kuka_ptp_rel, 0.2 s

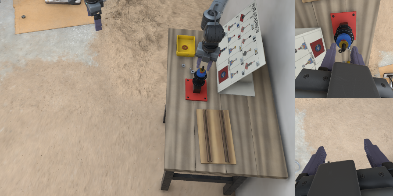R joints 41 -4 -9 47 -70 -87 -79, 579 -93 1096, 0 0 -100, 36 93 0, 94. L joints -6 0 18 99 27 -94 -19, 360 404 1022, -1 0 -100, 44 -90 0, 37. Torso joints 736. Base. Camera 1227 814 2153, -41 -35 -84, -70 72 5

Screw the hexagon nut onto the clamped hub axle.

R: PTP_REL {A1 -0.05, A2 0.00, A3 0.06, A4 0.06, A5 -0.09, A6 -0.07, A7 0.05}
L: PTP_REL {A1 -2.39, A2 0.62, A3 -2.29, A4 4.68, A5 0.14, A6 -2.67, A7 1.02}
L: GRIP(34.2)
